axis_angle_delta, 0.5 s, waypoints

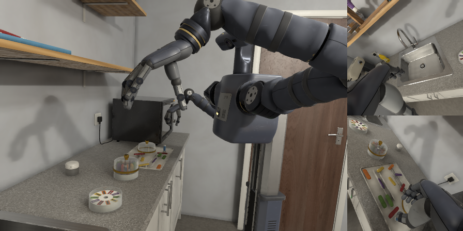R 241 -501 217, 0 1 -100, 98 17 0, 30, tips 15 24 125, 21 69 125, 4 69 125, -12 70 122, -28 72 109. L 445 418 421, 0 0 -100, -100 0 0, 96, tips 15 12 123, 21 -106 124, 4 -106 125, -13 -107 122, -28 -104 102. Base. Camera 491 898 463, -17 -98 -13, -98 17 5

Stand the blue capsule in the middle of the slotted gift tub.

right position: 3.6 -7.8 -13.1; rotation: -0.82 -0.56 -0.12 0.6; gripper: 2.9; thumb: 0.1 0.1 0.0; little: 0.0 0.0 0.0
left position: 0.0 0.1 0.0
base: 0.0 0.0 0.0
